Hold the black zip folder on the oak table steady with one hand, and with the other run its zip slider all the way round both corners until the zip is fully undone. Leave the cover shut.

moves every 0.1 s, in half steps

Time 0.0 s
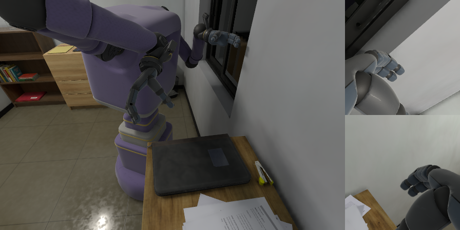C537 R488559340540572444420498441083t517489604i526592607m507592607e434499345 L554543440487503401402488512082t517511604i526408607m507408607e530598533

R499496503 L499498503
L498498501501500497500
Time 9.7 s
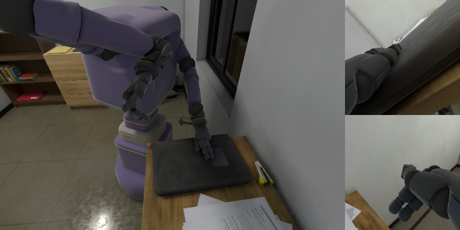C537 R482562337535574443413502450000t544584567i526541607m507541607e429502344 L530642377507590456479544587026t550412563i526370584m507370584e519586485

R461524483510520497500e469522495 Lt505504503
R457530484512522498500e467528494 Lm500506506
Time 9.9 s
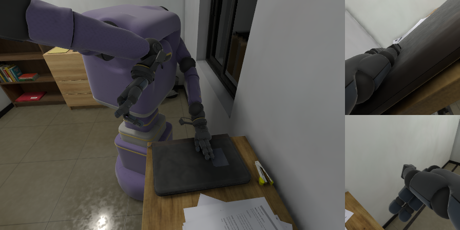C537 R478565335531576443410504457000t544584567i526541607m507541607e425504343 L530642377506590456480544587026t550412563i526369584m507369584e519586485

R456536486514524498500e464532492 Li500508508m500508508
R457542490516526497500e466538492
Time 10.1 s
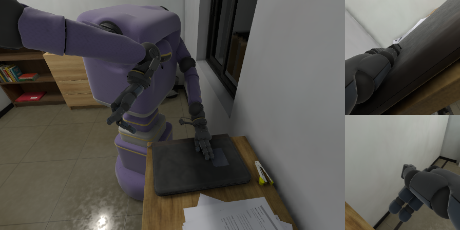C537 R473569333527579444407507465000t544584567i526541607m507541607e421508342 L530642377506590456480544587026t550412563i526370584m507370584e519586485

R459546496518524497500 Li500507507m500507507
R461552502520524496500
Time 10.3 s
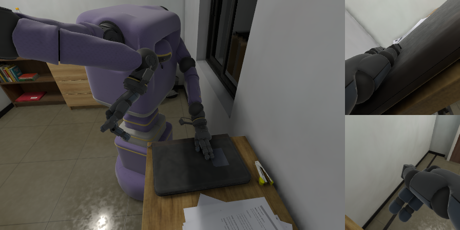C537 R468574333523582448404510474000t544584567i526541607m507541607e418512341 L530642376506590456480544587026t551412563i526370584m507370584e519586485

R464558507520524498500e475552493
R469564516523522499500e477560493 Li500507508m500507508
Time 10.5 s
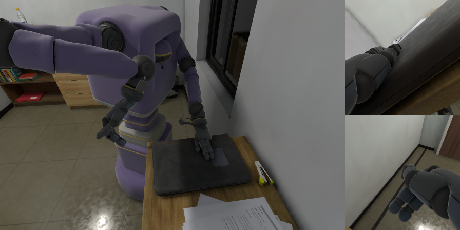C537 R465581334519586452402513484000t544584567i526541607m507541607e415517341 L530642377506590456480544587026t551412563i526370584m507370584e519586485

R476566524525518499500e479564494
R484566530525516499500e490562495 Lt504503503
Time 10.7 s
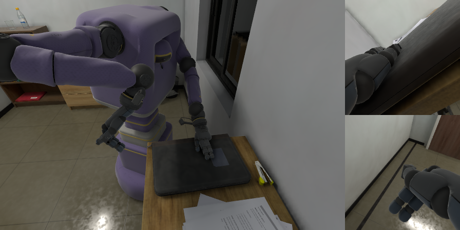C537 R462586336517589457401514490000t544584567i526541607m507541607e412524340 L530642377506590456479544587026t551412563i526370584m507370584e519586485

R498498501500500500500e500502500
R504470486e501476502 Lt505504502
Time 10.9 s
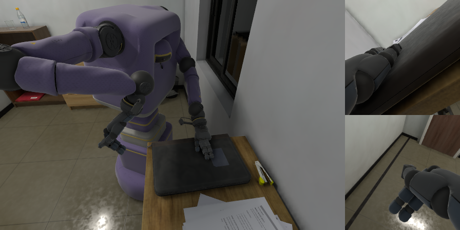C537 R461590338516591461401515494000t544584567i526541607m507541607e412526340 L529642377506590456479544587026t551412564i526370584m507370584e519587485

hold
hold
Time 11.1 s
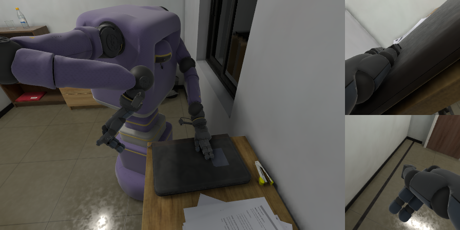C537 R462588337517590459401515492000t544584567i526541607m507541607e412524340 L530642377507590456479544587026t550412563i526370584m507370584e519587485

Lt507504502
Lt508505502
R498500501
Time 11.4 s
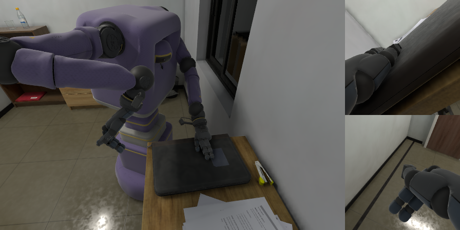C537 R462588337517590459401515492000t544584567i526541607m507541607e412524340 L530642377506590456480544587026t551412563i526370584m507370584e520587485

R499504503502502499500 Lm500508508
R496512508504504501500 Lt508505502
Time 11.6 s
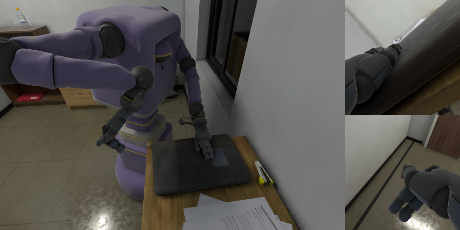C537 R462588337517590459401515492000t544584567i526541607m507541607e412524340 L530642376506590456480544587026t551412563i526370584m507370584e520587485

R495520510506504500500e497520497 Lt509505502i500508508
R494526514510506499500e497532499 Lt509506502
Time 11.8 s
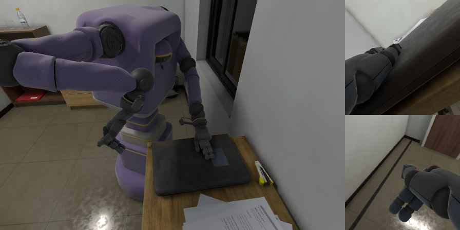C537 R461591338516591461401515494000t544584567i526541607m507541607e412526340 L530642376506590456480544587026t551412563i526370584m507370584e519586485

R495534518513508500500e499538496
R500498500500500500500e502500499 Lt507505502
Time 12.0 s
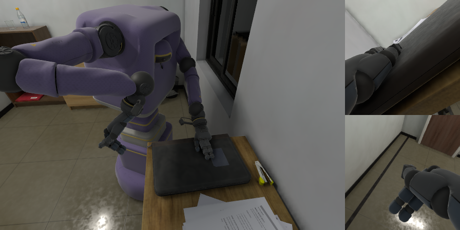C537 R461593339515592464401515497000t544584567i526541607m507541607e412530340 L530642376506590456480544587026t551412563i526370584m507370584e519586485

Re498482501 Lt503503503i500508509m500508509
Lm500509509
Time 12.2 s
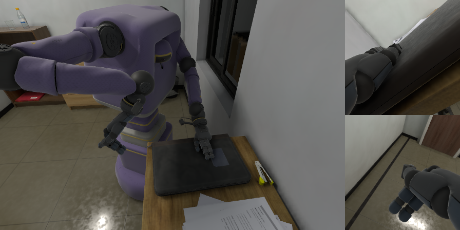C537 R461592339515591463401515496000t544584567i526541607m507541607e412527340 L530642376506590456480544587027t551413563i526370584m507370584e519586485

R498500501 Lt501502503m500508509
Lt504503502
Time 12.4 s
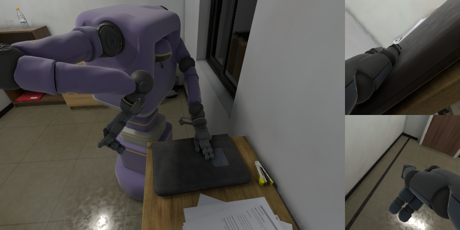C537 R461592339516591463401515496000t544584567i526541607m507541607e412527340 L530642376506590456480544587026t550412563i526370585m507370585e519586484

Lt500501503
L502532514t502502502
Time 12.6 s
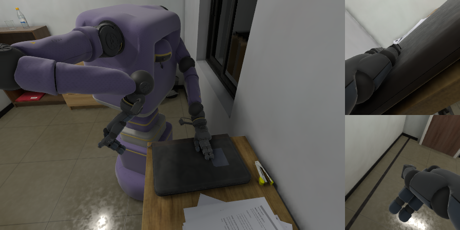C537 R461592339516591463401515496000t544584567i526541607m507541607e412527340 L530642376507589456480545587026t550412563i526370585m507370585e518586485

L502522514t500502502
L502518512t498501502i500508508
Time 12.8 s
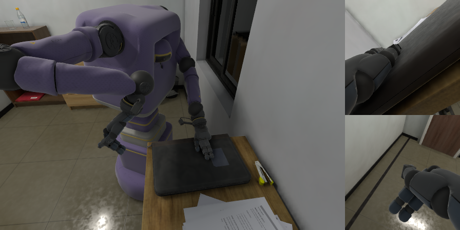C537 R461592339515591463401515496000t544584567i526541607m507541607e412528340 L530642377507590457479544587026t550412563i526370585m507370585e519586485

L502518512t499501502m500508508
hold
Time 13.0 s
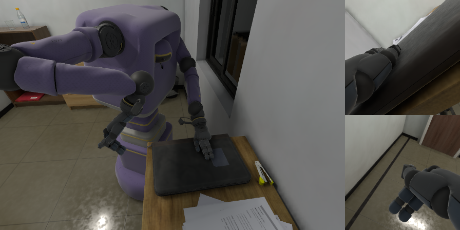C537 R461592338515591463401515496000t544584567i526541607m507541607e412527340 L530642377508590457479543588026t549412564i526371585m507371585e519586485

Lt496499501
Lt499500501i500507507m500507507
Lt499500501
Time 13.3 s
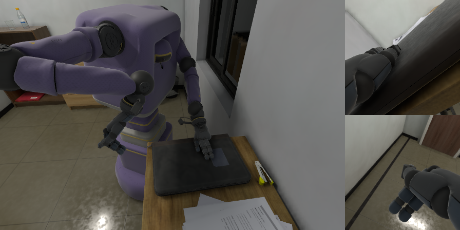C537 R461592338516591463401515496000t544584567i526541607m507541607e412527340 L529642377508590457480543588025t549412564i526371585m507371585e519586485

R499504504502502499500 Lt498500501
R499512509504502501500
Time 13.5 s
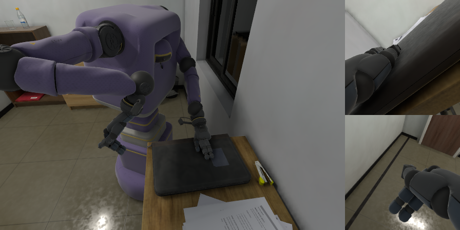C537 R461593339516592463401515496000t544584567i526541607m507541607e412528340 L530642377509590458480543588025t549412564i526371585m507371585e519586485

R497520516508504500500 Lt498500500
R498528520511506501500e502532499
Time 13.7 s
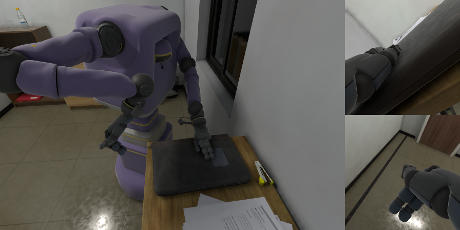C537 R461595340515593465401515498000t544584567i526541607m507541607e412529340 L529642377509590458479543588025t549412564i526371585m507371585e519586485

R500534525513506500500e503544497
R502540533515504502500 Lt500500501
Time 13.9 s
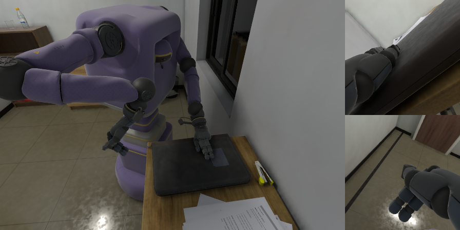C537 R461600344514595471401515502000t544584567i526541607m507541607e412534339 L530642377509590458480543588025t548412563i526371585m507371585e520586486

R504544539517504501500 L502520512508498500500t498499501
R508548546520504502500e516552497 Lt500500501m500507508
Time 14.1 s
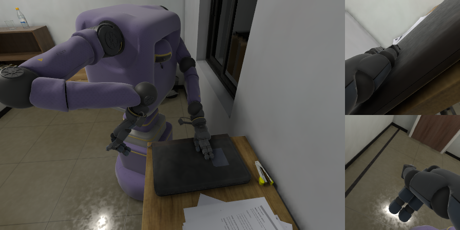C537 R461605348513597477401514504000t544584567i526541607m507541607e413539339 L529642377509590458479543588025t548411563i526371585m507371585e519586485

R514548550520502504500e526550496 Lt498500500
R519546553518500505500e537550497 Lt497500500i500507508
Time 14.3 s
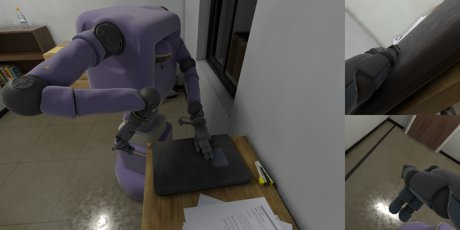C537 R463610354511598484401512505000t544584567i526541607m507541607e416544339 L529642377509590458479543588025t548411563i526370585m507370585e520587486

R520544557516498505500e539550498 Lm500507508
R520540559516496505500e542546500 Lt500500501
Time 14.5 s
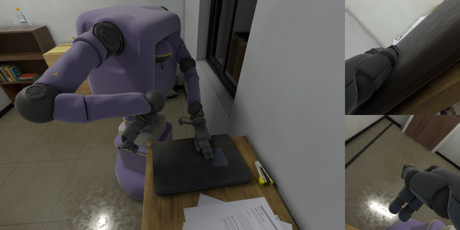C537 R465615360509599490401509505000t544584567i526541607m507541607e420549339 L529642377509590458479543588025t546411563i526370585m507370585e520587486

R522536556514494506500e548538500 Lt502501501
R520530552513492507500e555530502 Lt501500501i500506507m500506507
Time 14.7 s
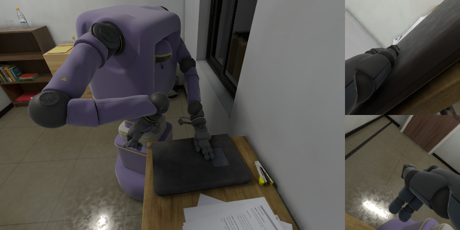C537 R467619366507600495400507503000t544584567i526541607m507541607e425554339 L529642377509590458479543588025t547411563i526370585m507370585e520587486

R520526550509490508500e555528502 Lt499500501
R518520545507488508500e556522504 Li500507508m500507508
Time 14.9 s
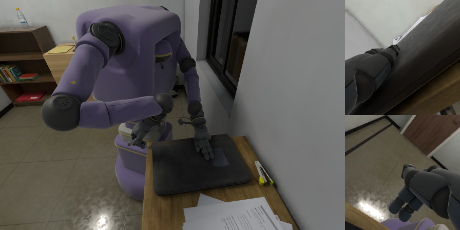C537 R469622371504600498400504499000t544584567i526541607m507541607e431557339 L529642377509590458479543588025t547411563i526370585m507370585e520587486

R516516537505488509500e551516503 Lt498500500i500509509m500509509
R513512529502490508500e547510504
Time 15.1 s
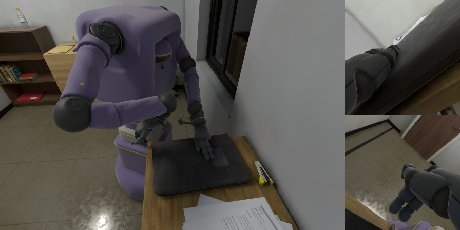C537 R471623374501600500400501496000t544584567i526541607m507541607e437558339 L529642377509590458479543588025t547411563i526370585m507370585e519587486

R512510524500492506500e540506502
R508506519499492504500e534502502 Lt499500501i500506506m500506506
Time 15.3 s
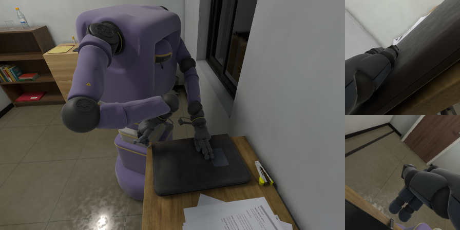C537 R472625377498600500400498492000t544584567i526541607m507541607e442559340 L529642377509590457479543588024t546411563i526371585m507371585e519587486

R504502513499494503500e526502502 Lt500500501
R503500510499496503500e520500502
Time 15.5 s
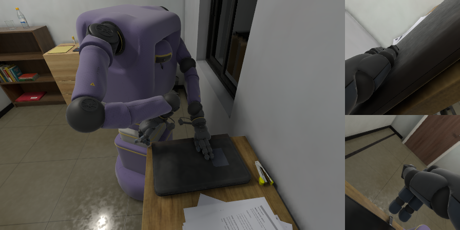C537 R473625378497600499401497489000t544584567i526541607m507541607e444559340 L529642377509590458479543588025t547411563i526370584m507370584e520587486

Lt499500501
hold
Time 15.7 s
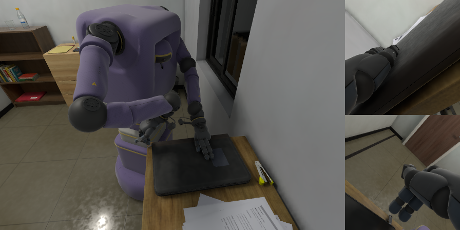C537 R473625378497600499401497489000t544584567i526541607m507541607e446559340 L529642377509590458479543588025t547411563i526370584m507370584e520587486

Lm500507507
hold
Lm500507508
Li500507508
Lm500508508
Lm500507508
R499496503
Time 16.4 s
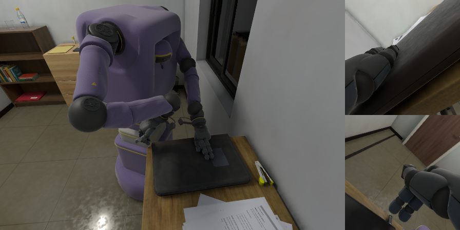C537 R473625378497600499401497489000t544584567i526541607m507541607e445559340 L529642377509590458479543588025t547410563i526370584m507370584e519587486

hold
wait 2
R499500504
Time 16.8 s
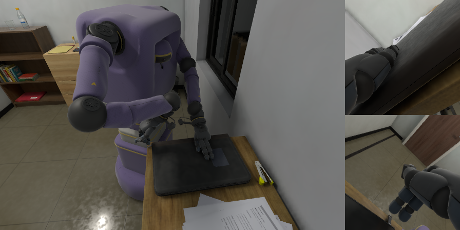C537 R473625378497600499401497489000t544584567i526541607m507541607e445559340 L529642377509590458479543588025t547410563i526370584m507370584e519587486

R499508509 L504522511
R497514511 L504524511m500508508
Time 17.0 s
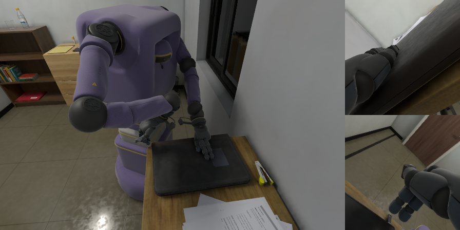C537 R473626379497600499401497489000t544584567i526541607m507541607e446560340 L529642377509590458479543588025t547410563i526370584m507370584e519587486

R497516509 L504526511
R497516505 L504530511
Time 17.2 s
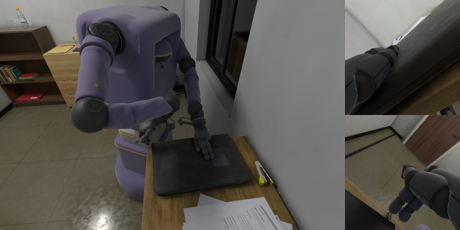C537 R472628380497600499401497489000t544584567i526541607m507541607e446561341 L529642377509590457479544588025t547410563i526370584m507370584e519587486

R501516502 L504532511
R501514502 L504532511
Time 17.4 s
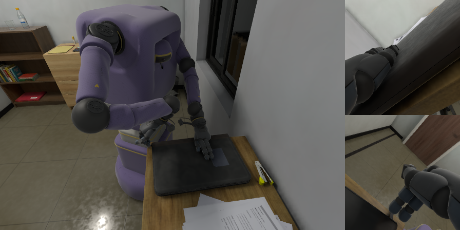C537 R472630380497600499401497489000t544584567i526541607m507541607e447562341 L529642377508590457479544587024t547410563i526370584m507370584e519587485

R500512500
R500512500
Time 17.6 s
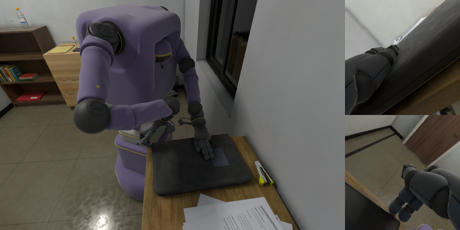C537 R472631380497600499401497489000t544584567i526541607m507541607e447562341 L529642377508590457479544587024t547410563i526370584m507370584e519587485

R500510500
R501506502 Lt498501502
